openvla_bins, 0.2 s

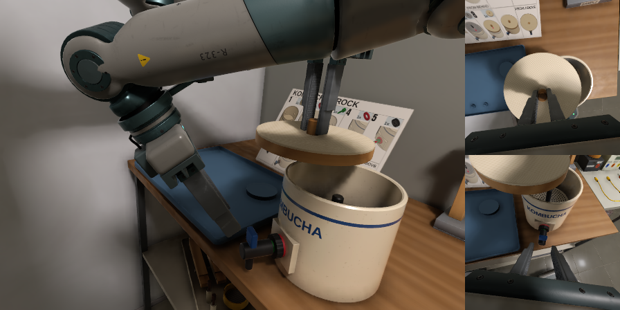R -12 93 405, 47 76 45, 29 35 -89, 45. L 150 -54 484, -7 94 35, 61 32 -73, 22. Base. Camera 355, 6 -94 -35

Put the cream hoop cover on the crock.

128 128 128 128 128 128 90 144 142 107 128 128 128 0 128 128 128
